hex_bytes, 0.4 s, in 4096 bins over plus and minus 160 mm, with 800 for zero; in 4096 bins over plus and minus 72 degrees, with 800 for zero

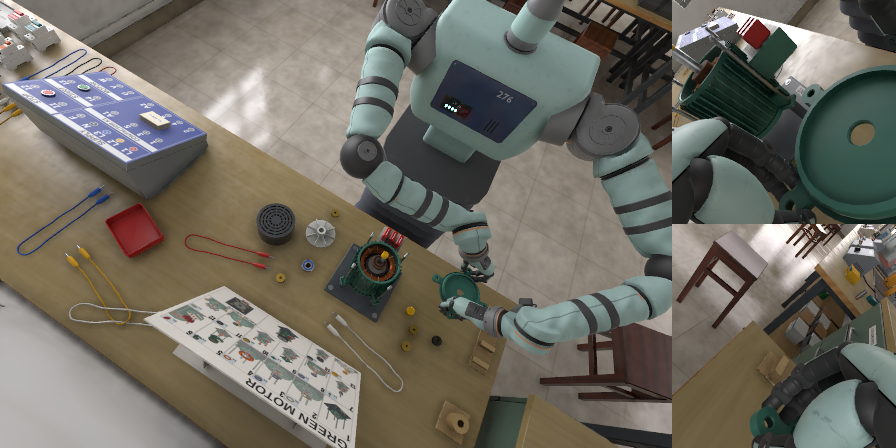R 475 766 261, 0 100 0, 84 0 -54, 13, tips 13 25 104, 20 51 105, 5 51 105. L 406 766 153, 0 100 0, 84 0 -54, 13, tips 13 -25 104, 19 -51 106, 5 -51 105. Base. Camera 1659, 13 89 44, 99 -15 0

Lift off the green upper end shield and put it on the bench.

803803AAE800800800FFF800800800800800800800800800802806AA6800800800FFF800800800800800800800800800800800800
